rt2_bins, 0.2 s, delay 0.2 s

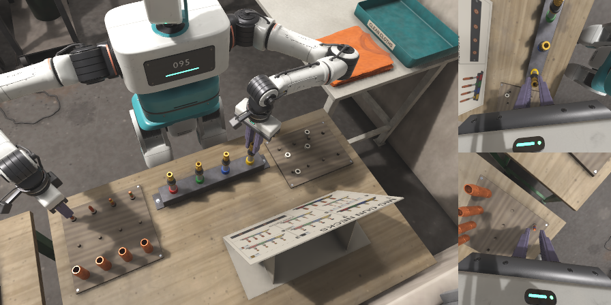R 340 -438 79, 0 0 -100, -87 -49 0, 26. L 359 147 128, 0 0 -100, -90 -44 0, 18. Base. Camera 831 -149 991, -47 22 -85, 37 93 3

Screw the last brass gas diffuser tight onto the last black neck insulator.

0 128 128 128 128 128 128 204 128 128 128 128 128 128 190 128 128 128
